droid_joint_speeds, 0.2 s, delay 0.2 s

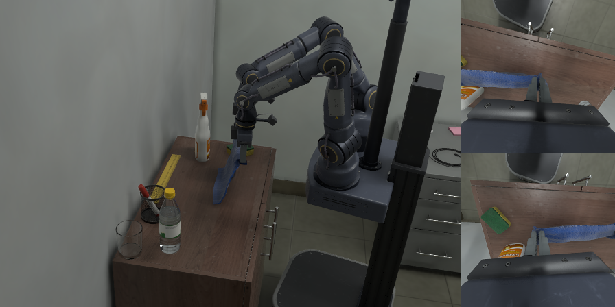R joints -58 53 -20 78 1 65 22, 415 137 184, 0 0 -100, -36 93 0, 4. L joints -21 7 -32 117 -20 54 21, 355 300 182, 0 0 -100, -35 94 0, 4. Torso joints 516. Camera -158 1779 1124, 30 -81 -51, -92 -38 5

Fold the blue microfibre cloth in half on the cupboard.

[0.19, 0.34, 0.04, -0.46, 0.02, 0.10, -0.11, 1.00, 0.20, 0.37, -0.09, -0.23, 0.21, -0.22, -0.28, 1.00, 0.000]
